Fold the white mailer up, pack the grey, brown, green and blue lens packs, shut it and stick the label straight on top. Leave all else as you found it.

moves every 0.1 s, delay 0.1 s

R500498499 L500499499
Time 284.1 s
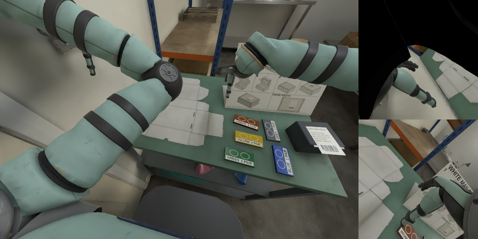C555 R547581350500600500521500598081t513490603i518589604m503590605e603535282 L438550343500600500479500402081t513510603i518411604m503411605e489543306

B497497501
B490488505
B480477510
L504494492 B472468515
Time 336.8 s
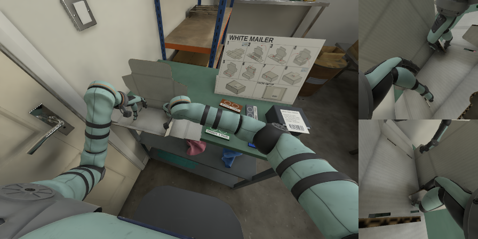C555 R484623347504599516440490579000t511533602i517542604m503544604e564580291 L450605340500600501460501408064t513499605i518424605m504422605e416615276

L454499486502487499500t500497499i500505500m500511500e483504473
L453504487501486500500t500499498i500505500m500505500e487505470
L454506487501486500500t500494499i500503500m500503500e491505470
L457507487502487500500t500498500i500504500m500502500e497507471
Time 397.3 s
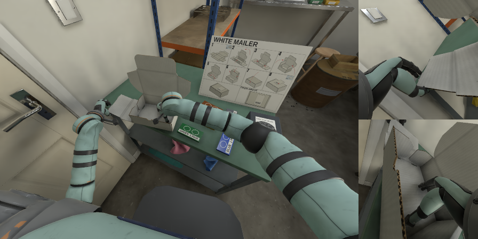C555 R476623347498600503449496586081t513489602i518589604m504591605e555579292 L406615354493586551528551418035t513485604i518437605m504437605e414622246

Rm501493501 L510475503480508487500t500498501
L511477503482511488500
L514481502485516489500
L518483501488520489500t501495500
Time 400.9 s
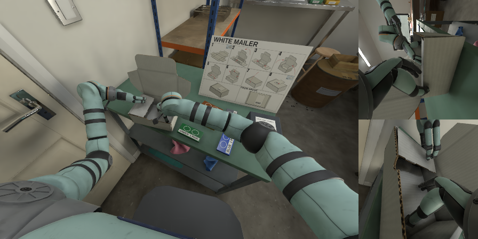C555 R476623347498600503449496586081t513489602i518589604m504590605e554579291 L447608362541568561410520538035t513484604i518435606m504437605e422612284

Lt501487498i500509499m500505499
Lt501490498i500507499
Lt501493499
Lt500496499i500503499
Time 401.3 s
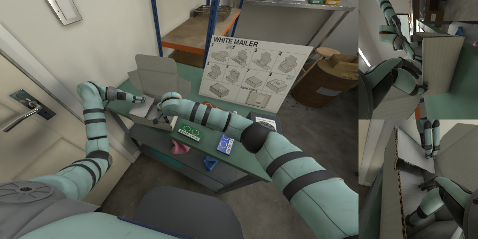C555 R476623347498600503449496586081t513489602i518589604m503590605e555579291 L447608362541568561410520538026t513479604i518440605m504442604e422612284

Lt500498500i500501500
Lt500499500m500499500
Lt500499500i500499500
Lt500499500
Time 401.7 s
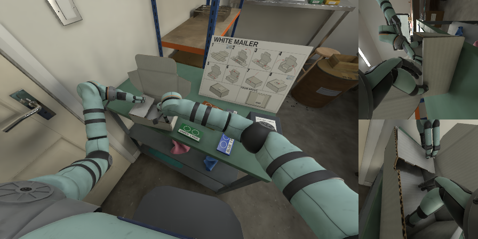C555 R476623347498600503449496586081t513489602i518589604m503590605e555579291 L447608362541568561410520538027t513481604i517440605m504442604e422612284

Lt500499500
Lm500499501
Lt500499500
Lt500499500i501499501
Lt501500500
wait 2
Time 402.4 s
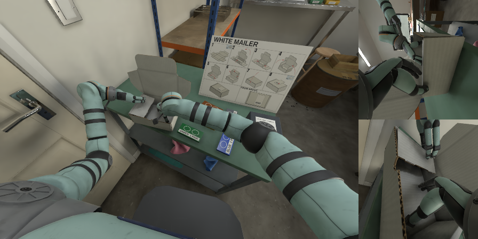C555 R476623347498600503449496586081t513489602i518589604m503590605e555579292 L447608362541568561410520538030t513482604i517439605m504440605e422612284

hold
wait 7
L502505501501499503500
L503509502501496505500
L503511502501495506500e514506497
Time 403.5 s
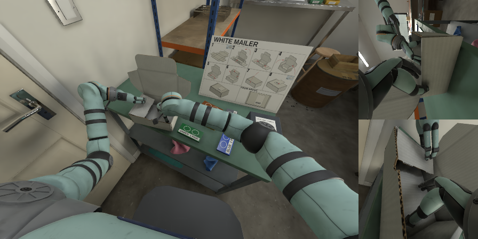C555 R476623347498600503449496586081t513489602i518589604m503590605e555579292 L447609362538569562409517537030t513482604i518438605m504440605e422612284

L502511502501495506500t500499500e515506496
L502511501501495506500
L502511501501495506500
L501511500501495506500t500499500
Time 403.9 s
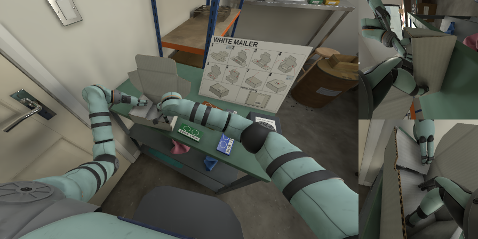C555 R476623347498600503449496586081t513489602i518589604m503590605e554579292 L448614363527570566405509530031t513482605i518437606m504440605e428615282

L501509500502495505500
L501505500501497503500
hold
hold
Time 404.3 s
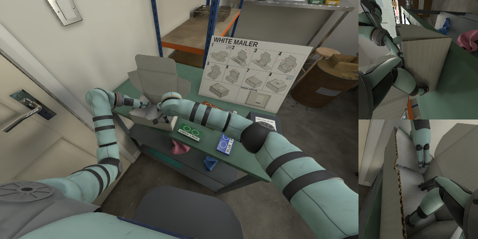C555 R476623347498600503449496586081t513489602i518589604m503590605e554579292 L448617363520571568403503525031t513482605i518437606m504440605e431617279

hold
L499500501500499501500t501496499i500503499m500501499
L498500501t502484496i500511497m500505498
L497499501500499502500t502484496
L497499501501499502500t502485496i500511498m500504499
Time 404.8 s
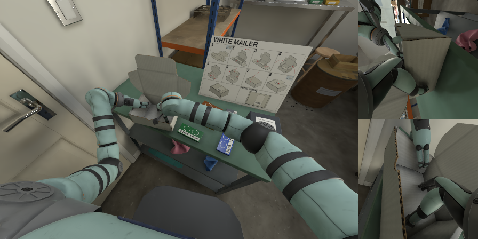C555 R476623347498600503449496586081t513489602i518589604m503590605e554579292 L447617363519571568403502524027t513480604i518438605m504442604e431617279

L498498501501499501500t502486496i499510498m500504499
L498498500500499501500t501486496i499510498m500504499
L497498500500498501500t501486496i499512497m500505499
L497498501t501485495i500513497m500506499
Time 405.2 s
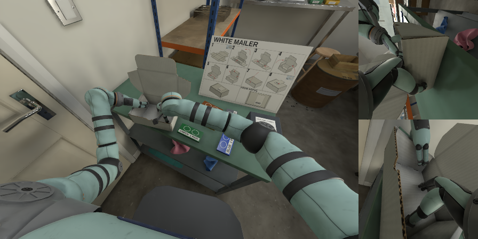C555 R476623347498600503449496586081t513489602i518589604m504590605e554579291 L446617363516571569403500523018t513474603i518443604m504445604e431617279

L498498501500501499500t502484494i500514496m500507498
Rt498506501 L497497501499504497500t501484494i499516495m500508497
L497497501499505495500t501483493m500508497
L498497501499505495500t501482493i499517495m500509497
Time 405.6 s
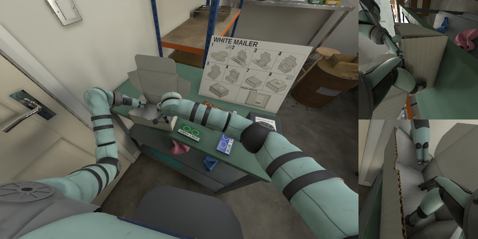C555 R475623347498600503449496586081t513489602i518589604m504590605e554579291 L445616363519571568403502525016t514472603i518443605m504445604e429617280

L498497500499505495500t501482493e496496506
L498496500499505495500t501480492i500518494m500510496
L498496501499505495500t501478491i499520493m500511496
L498496501499504495500
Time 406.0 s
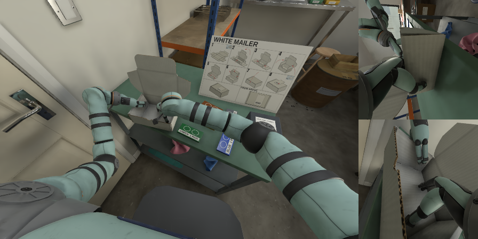C555 R476623347498600503449496586081t513489602i518589604m504590605e554579291 L445616363530570565406510532015t514472603i518443605m504446605e427615282

L499497500500500499500t501477490i499521492m500512495
L500498500501497503500
L501498500501495505500t501476489i499521492
L501499499501495505500t501475488m501512495
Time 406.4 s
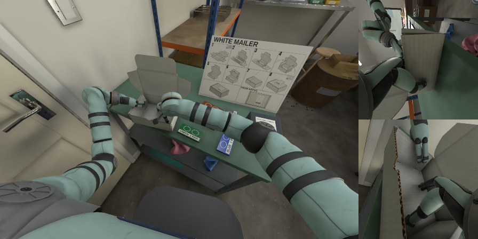C555 R476623347498600503449496586081t513489602i518589604m504590605e555579291 L445616364531570564406511533012t515471603i519446605m503447604e426615282

L501500499502495505500t501474487i498519492
L501500500502495505500t500478490i498515494m500508496
L500500500t500475488i498517493m500509496
Rm500489501 L499500500500499501500t501471485i498519492m500510495
